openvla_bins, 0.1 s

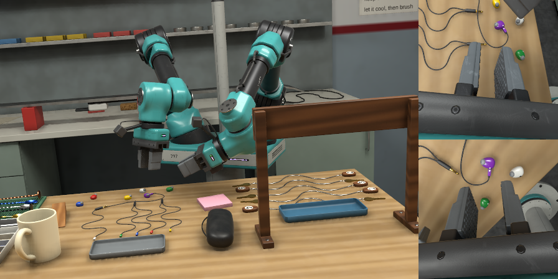R -168 70 1355, -7 99 8, -77 -11 63, 30. L -65 77 1307, -87 47 16, 5 -23 97, 20. Camera 466, -7 -97 -23

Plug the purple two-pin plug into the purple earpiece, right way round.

done
